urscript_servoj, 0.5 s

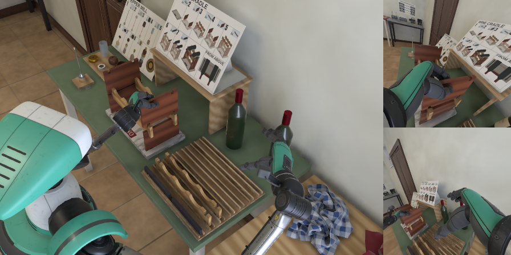R joints 68 56 -9 82 -65 79 -165, 511 -294 1315, -1 85 -53, 88 26 40, 96, tips 15 -12 123, 21 106 124, 4 106 125, -13 107 122, -28 104 102. L joints 33 21 -24 130 -30 -107 105, 527 244 1099, 83 0 -56, -10 -99 -14, 7, tips 15 -33 124, 21 -57 125, 4 -54 125, -13 -52 122, -28 -53 110. Torso joints 262. Base. Camera -35 -736 2087, 42 56 -71, 79 -61 0
servoj([1.1805, 0.9727, -0.1612, 1.4303, -1.1370, 1.3871, -2.8880]) # right
rq_move(0) # right
set_thumb([0.015, -0.012, 0.123]) # right
set_index([0.021, 0.106, 0.124]) # right
set_middle([0.004, 0.106, 0.125]) # right
set_ring([-0.013, 0.107, 0.122]) # right
set_little([-0.028, 0.104, 0.102]) # right
servoj([0.5816, 0.3717, -0.4215, 2.2728, -0.5272, -1.8744, 1.8258]) # left
rq_move(236) # left
set_thumb([0.015, -0.033, 0.124]) # left
set_index([0.021, -0.057, 0.125]) # left
set_middle([0.004, -0.054, 0.125]) # left
set_ring([-0.013, -0.052, 0.122]) # left
set_little([-0.028, -0.053, 0.110]) # left
set_torso([0.262])
set_base([0.000, 0.000, 0.0000])

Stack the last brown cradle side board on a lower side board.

servoj([1.1778, 0.9732, -0.1602, 1.4320, -1.1365, 1.3860, -2.8884]) # right
servoj([0.5210, 0.3280, -0.3977, 2.2750, -0.5799, -1.8226, 1.8064]) # left
rq_move(255) # left
set_thumb([0.016, -0.050, 0.119]) # left
set_index([0.020, -0.048, 0.122]) # left
set_middle([0.004, -0.050, 0.123]) # left
set_ring([-0.013, -0.051, 0.121]) # left
set_base([0.000, 0.000, -0.0001])
